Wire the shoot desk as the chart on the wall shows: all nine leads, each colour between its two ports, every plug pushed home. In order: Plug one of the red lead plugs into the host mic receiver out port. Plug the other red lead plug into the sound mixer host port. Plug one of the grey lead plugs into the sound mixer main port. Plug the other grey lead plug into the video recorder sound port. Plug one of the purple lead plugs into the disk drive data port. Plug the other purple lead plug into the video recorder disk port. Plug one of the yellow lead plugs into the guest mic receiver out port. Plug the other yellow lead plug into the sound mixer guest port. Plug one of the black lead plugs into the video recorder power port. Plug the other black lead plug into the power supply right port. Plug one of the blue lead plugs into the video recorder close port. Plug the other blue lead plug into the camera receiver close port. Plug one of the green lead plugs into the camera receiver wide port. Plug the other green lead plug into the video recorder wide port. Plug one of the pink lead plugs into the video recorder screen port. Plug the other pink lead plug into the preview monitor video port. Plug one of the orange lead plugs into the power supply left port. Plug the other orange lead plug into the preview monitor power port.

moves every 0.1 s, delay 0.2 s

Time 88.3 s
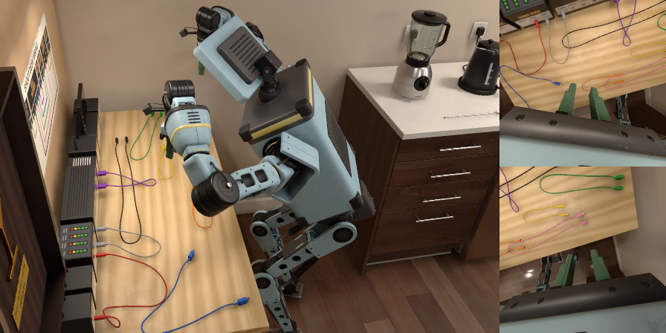C536 R467715711486599498491500600031e518699767 L450715569485599505532500595026e482701509

B503485475
B502492486
hold
hold
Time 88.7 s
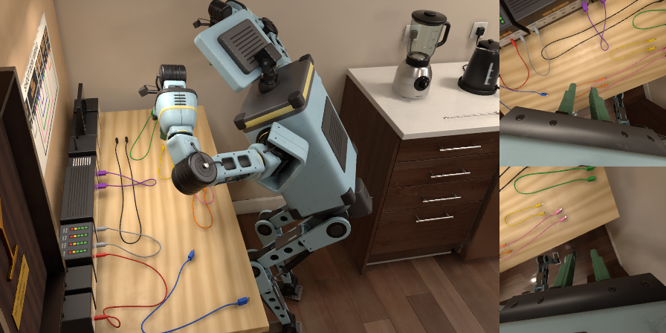C536 R475715729486599500501500600031e529699777 L445715588486599506541500591026e472701523

hold
hold
hold
hold
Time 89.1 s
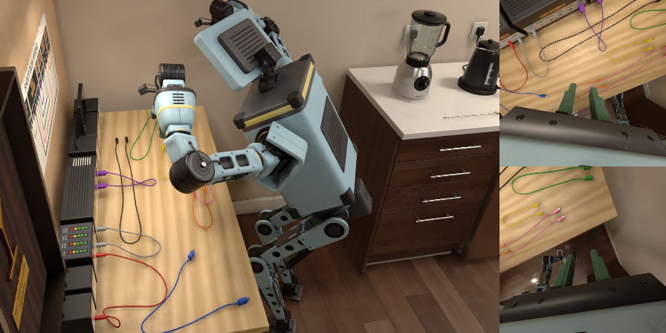C536 R475715728486599500501500600031e529699776 L444715588486599507541500591026e472701522

hold
L498507510500504501500
L496515523501508501500
L494523538501512502500
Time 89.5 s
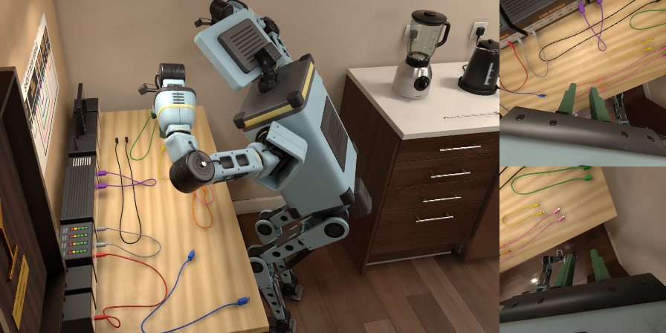C536 R475715729486599500501500600031e529699777 L444715588486599507541500591026e472701522

L492529548502516502500
L492533553502518502500
L492534554503519503500e478509530
L492534554503519503500e479510533
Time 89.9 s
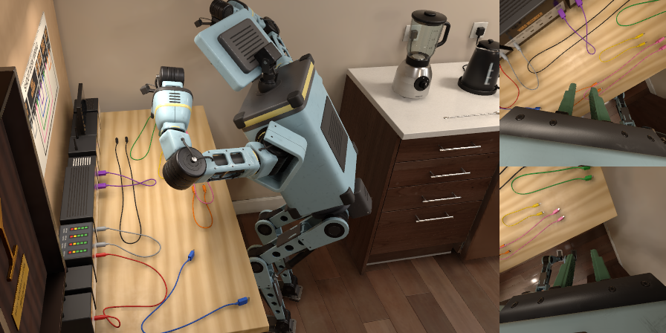C536 R475715729486599500501500600031e529699777 L441726606485598511559500581026e462705533

L492534555503519502500e479513536
L491534555503518502500e481514536
L491534555504518502500
L492534555504518502500
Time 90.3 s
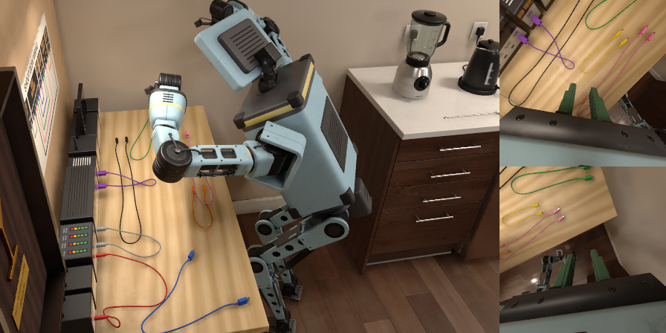C536 R475715729486599500501500600031e529699777 L437739626485597518577500564026e455708544

L492534555504519502500
L492534555504519502500
L492534554504518502500e493520543
L492534551504517501500e496519542
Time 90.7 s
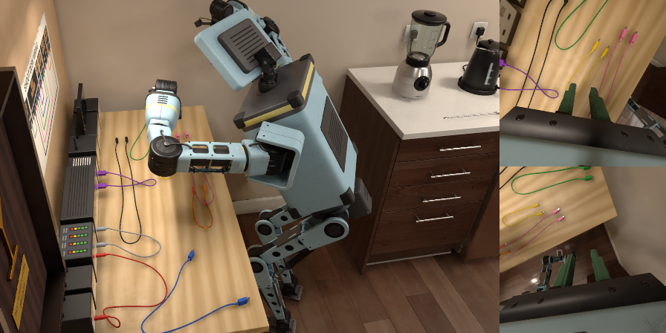C536 R475715729486599500501500600031e529699777 L432754649489596526591500541026e447716561

L493533546504515501500e499520537
L494532536503511501500
L495529526502507501500
L497526517501504501500
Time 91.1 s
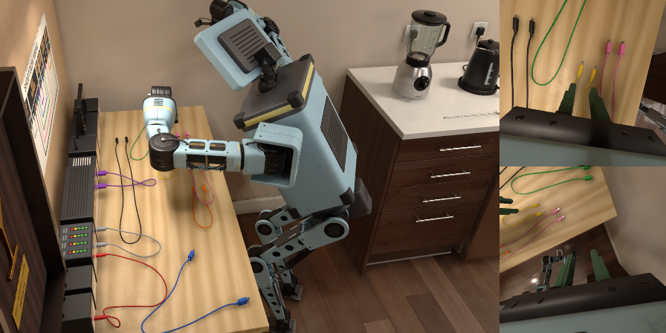C536 R475715729486599500501500600031e529699777 L428768671495595532599499516026e445725578

L498522512501503501500
L499512506
hold
L499499500
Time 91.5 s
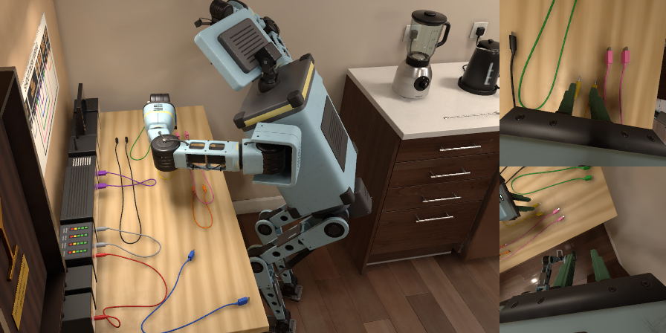C536 R475715729486599500501500600031e529699777 L427781680497594534600500508026e445733587

hold
L499501500
L497509496500499500500
L495517493500498500500
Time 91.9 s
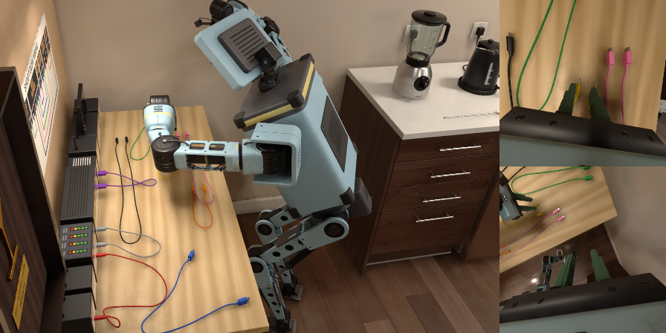C536 R475715729486599500501500600031e529699777 L426781680497594534600500508026e445733587

L496518494500498500500
L498516497
L499514499e500504499
L500513499
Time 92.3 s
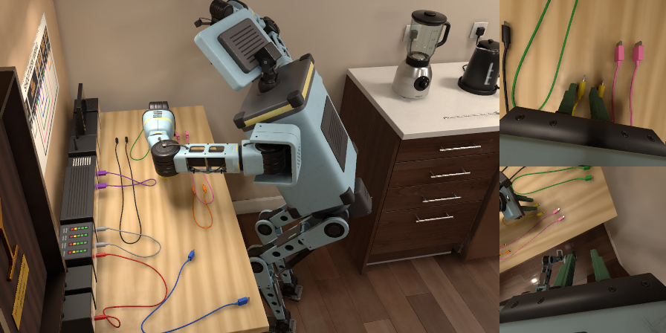C536 R475715729486599500501500600031e529699777 L425788678496594534599501510026e446736585

L500508499
L500503500
hold
L500500500500500499474
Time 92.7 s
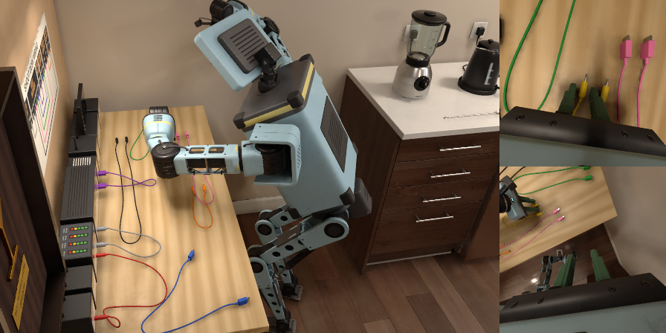C536 R475715729486599500501500600031e529699777 L425791678496594534599501510026e446737585

hold
L500501500500500500500
hold
hold
hold
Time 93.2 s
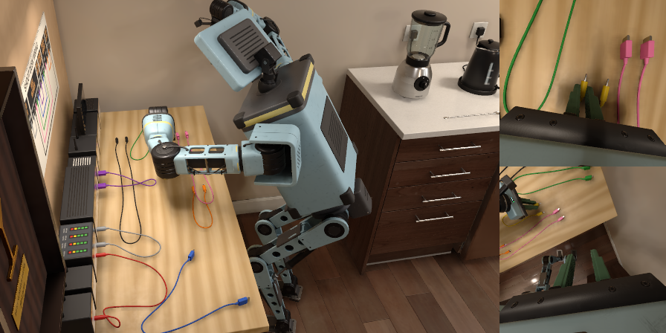C536 R475715729486599500501500600031e529699777 L425791678497594534599500510010e446738585

L500488498500499500500
L500474495500498500500
L499462490500497500500
L500459484500496500500e497477485
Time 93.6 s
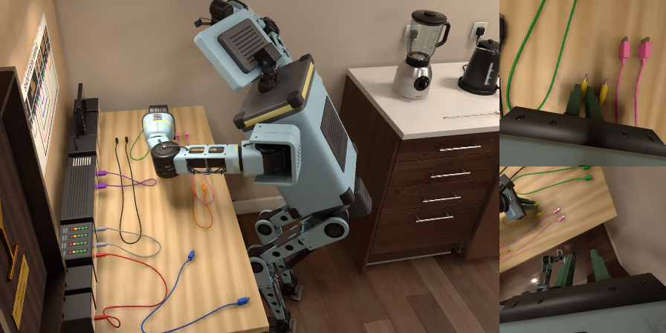C536 R475715729486599500501500600031e529699777 L425786677496594534599500512010e445735583

L502466473500493500500e498479473
L505478461499490500500
L508490450500488499500
L509497442500486499500
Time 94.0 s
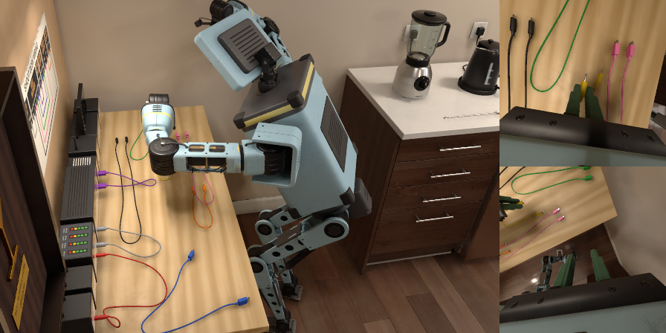C536 R475715729486599500501500600031e529699777 L426773668492594534598501520010e445728576

L510500437499485499500e512497442
L510499436499484499500e518495440
L510499435500484499500e524497440
L510499434500484500500
